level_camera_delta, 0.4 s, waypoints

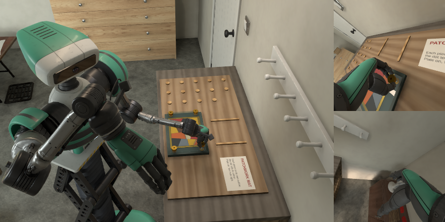R -73 629 497, 0 100 0, 89 0 -45, 96, tips 15 -12 123, 21 106 124, 4 106 125, -13 107 122, -28 104 102. L 131 1242 1159, 0 100 1, -55 1 -83, 19, tips 16 -29 124, 24 -64 126, 6 -63 125, -10 -43 55, -22 -42 51. Base. Camera 1319, -2 66 75, 100 4 0

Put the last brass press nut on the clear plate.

R500500500 L499507500499500500485t502486496i498509498m500505498r500500500l500500500 B500500500
